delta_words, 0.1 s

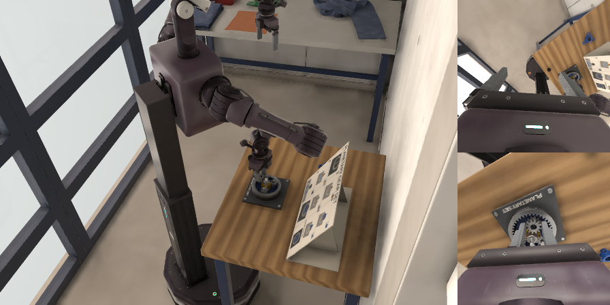R 37 1352 1292, 0 100 0, 59 0 81, 32. L 95 947 1703, 0 100 0, 49 0 -87, 110. Base. Camera 1428, -5 68 73, 100 7 0

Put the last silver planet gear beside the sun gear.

R down 5 cw 1 close 11 L right 0 B500500500
